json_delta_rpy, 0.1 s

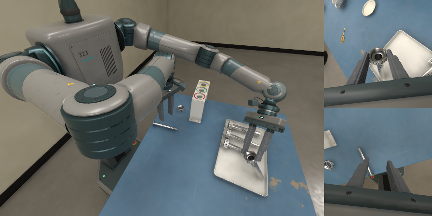R 417 63 203, 0 0 -100, -26 -97 0, 47. L 797 92 148, 4 -67 -74, -79 44 -44, 46. Base. Camera 681 -342 690, -42 60 -68, 84 54 -4

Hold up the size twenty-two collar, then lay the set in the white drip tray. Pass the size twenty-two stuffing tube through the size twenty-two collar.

{"left": {"position": {"x": -6.6, "y": 0.2, "z": -4.2}, "rotation": {"roll": 2.3, "pitch": -2.1, "yaw": -2.9}, "grip": 0.28}}
